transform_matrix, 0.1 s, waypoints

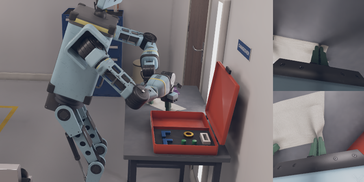R 475 -71 14, 10 10 -99, 70 -72 0, 3. L 379 41 16, 12 9 -99, -69 73 -2, 3. Base. Camera 230 -2024 887, 3 93 -36, 100 -1 4
right matrix: 0.711 0.696 0.100 0.475 0.689 -0.718 0.102 -0.071 0.143 -0.004 -0.990 0.014; gripper: 0.003
left matrix: -0.718 -0.686 0.119 0.379 -0.680 0.727 0.091 0.041 -0.150 -0.016 -0.989 0.016; gripper: 0.003
base: 0.000 0.000 0.000

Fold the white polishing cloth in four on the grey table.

right matrix: 0.715 0.691 0.106 0.477 0.685 -0.723 0.092 -0.074 0.140 0.007 -0.990 0.013; gripper: 0.002
left matrix: -0.720 -0.686 0.104 0.376 -0.678 0.728 0.101 0.044 -0.145 0.002 -0.989 0.012; gripper: 0.000
base: 0.000 0.001 0.000
